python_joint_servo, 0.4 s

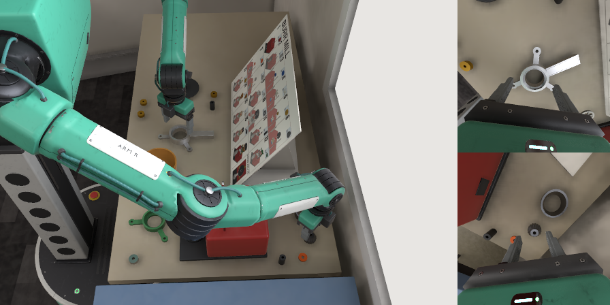R joints 63 23 -93 48 -101 64 -107, 710 -245 799, 0 -1 -100, 70 71 -1, 52. L joints 52 40 -107 118 -138 71 -34, 326 146 803, -1 -1 -100, 81 -58 0, 86. Torso joints 781. Base. Camera 457 -803 1887, 2 61 -79, 100 -3 0
right.servo_j([1.106, 0.395, -1.623, 0.842, -1.761, 1.119, -1.863])
right.gripper.move(0.052)
left.servo_j([0.908, 0.702, -1.875, 2.065, -2.409, 1.239, -0.600])
left.gripper.move(0.086)
torso.move(0.781)
base.move(0.000, 0.000, 0.000)

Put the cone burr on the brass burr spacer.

right.servo_j([1.079, 0.352, -1.618, 0.749, -1.752, 1.090, -1.912])
